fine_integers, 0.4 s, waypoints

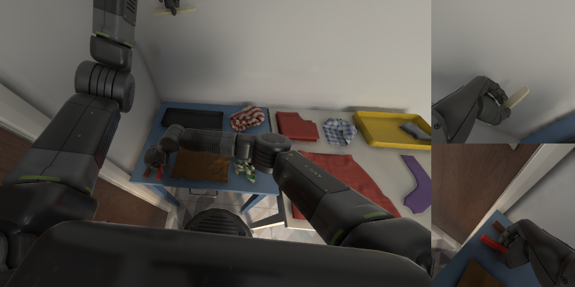R 319 276 793, -1 2 -100, -11 99 2, 19, tips 15 30 124, 21 63 125, 5 65 125, -12 64 121, -28 66 110. L 689 194 1231, 26 0 -97, -97 0 -26, 16, tips 15 -30 124, 20 -61 125, 5 -60 125, -12 -55 121, -28 -58 109. Base. Head 5 55. Camera 82 9 1377, 54 5 -84, 9 -100 0
31889,27581,79272,1670,-31327,-310,1869,1493,3042,12416,2071,6342,12524,452,6481,12501,-1235,6382,12136,-2780,6565,10956,68914,19421,123109,-20881,20805,-2749,1569,1465,-2973,12444,2010,-6104,12491,478,-5981,12520,-1226,-5519,12147,-2806,-5770,10926,0,0,0,874,9576

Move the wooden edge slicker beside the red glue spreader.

31894,27458,79149,1670,-31326,-313,570,1643,4130,12091,2073,5811,12346,426,6182,12357,-1234,6168,12134,-2779,6337,10955,68900,19398,123129,-20870,20801,-2732,61,1402,-4363,12048,2031,-5316,12224,490,-5464,12304,-1248,-5411,12102,-2799,-5767,10927,0,7,0,873,9573
